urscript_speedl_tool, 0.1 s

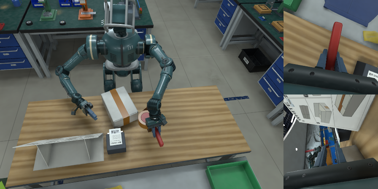R -257 1047 613, 73 5 -69, -4 100 3, 24. L 143 997 476, 15 89 -43, -95 0 -32, 22. Base. Camera 1167, 4 79 61, 100 -5 0

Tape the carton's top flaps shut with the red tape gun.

speedl(in_tool([0.000, 0.000, 0.000, 0.00, 0.00, 0.00]), a=5) # right
rq_move(198) # right
speedl(in_tool([-0.069, 0.070, 0.175, 0.00, 0.00, 0.00]), a=5) # left
rq_move(255) # left
set_base([0.000, 0.000, 0.00])
